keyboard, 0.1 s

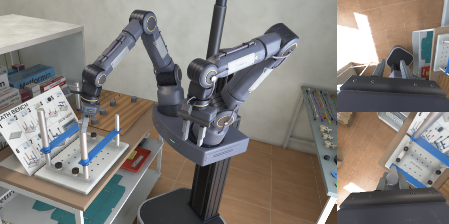R -293 595 925, -23 97 -8, -34 0 94, 28. L 117 479 722, 0 100 0, -83 0 55, 42. Base. Camera 1618, 4 47 88, 100 -8 0

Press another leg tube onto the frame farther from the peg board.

R> d1 f1 x27
